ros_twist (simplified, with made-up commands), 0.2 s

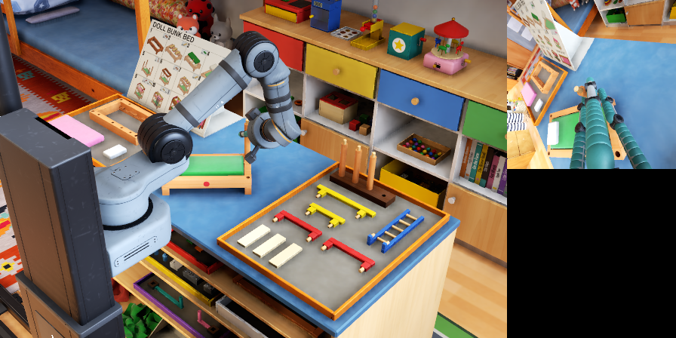R 627 137 131, 37 77 -51, 90 -43 1, 26. Base. Camera -578 -1011 1106, 61 57 -55, 69 -73 1

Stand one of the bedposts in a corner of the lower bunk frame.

twist: {linear: {x: 0.000, y: 0.000, z: 0.000}, angular: {x: 0.00, y: 0.00, z: 0.00}}
gripper: {position: 0.041}
cmd_vel: {linear: {x: 0.000, y: 0.000}, angular: {z: 0.00}}
